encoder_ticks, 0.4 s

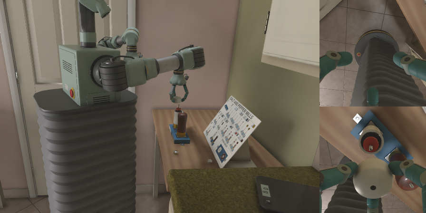R joints 99 6 -102 77 -109 99 -37, 534 21 220, -1 -1 -100, -25 -97 1, 48, tips 0 -31 146, 28 16 146, -28 16 146. L joints 97 51 -70 133 -118 132 3, 343 220 326, 0 0 -100, 82 -57 1, 65, tips 0 40 146, 35 -20 146, -35 -20 146. Torso joints 437. Base. Camera -281 -954 605, 55 77 -33, 82 -57 4
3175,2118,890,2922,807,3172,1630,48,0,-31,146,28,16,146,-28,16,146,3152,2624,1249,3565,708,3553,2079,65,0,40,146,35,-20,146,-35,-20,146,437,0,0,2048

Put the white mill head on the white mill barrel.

3163,2107,889,2911,800,3161,1636,33,0,-19,142,12,7,140,-12,7,140,3152,2624,1250,3565,708,3552,2079,65,0,41,147,35,-20,146,-36,-21,146,437,0,0,2048
